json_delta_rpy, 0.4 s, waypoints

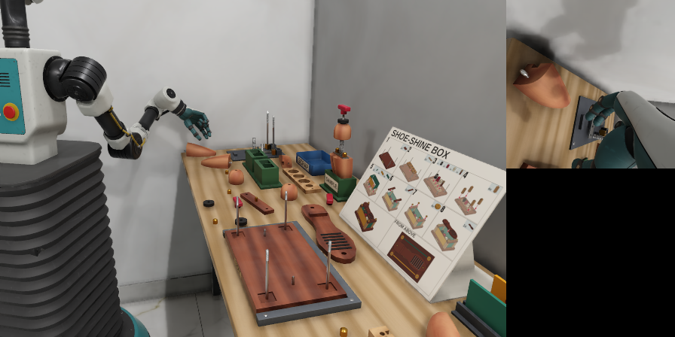R 597 -337 101, -20 -61 -77, 98 -19 -10, 56, tips 15 11 124, 24 83 125, 6 82 125, -10 40 66, -21 39 60. Base. Camera -1002 -863 536, 93 18 -33, 19 -98 -1

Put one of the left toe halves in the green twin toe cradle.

{"arm": {"position": {"x": 44.0, "y": 57.4, "z": -26.0}, "rotation": {"roll": 3.0, "pitch": -6.4, "yaw": 16.2}, "thumb": {"thumb_x": 0.1, "thumb_y": -0.3, "thumb_z": 0.0}, "index": {"index_x": -0.1, "index_y": -0.8, "index_z": 0.1}, "middle": {"middle_x": 0.0, "middle_y": -0.5, "middle_z": 0.1}, "ring": {"ring_x": 0.0, "ring_y": 0.0, "ring_z": -0.9}, "little": {"little_x": 0.2, "little_y": 0.0, "little_z": 0.1}}, "base": {"forward": 0.1, "left": 0.0, "turn_left": 0.0}}
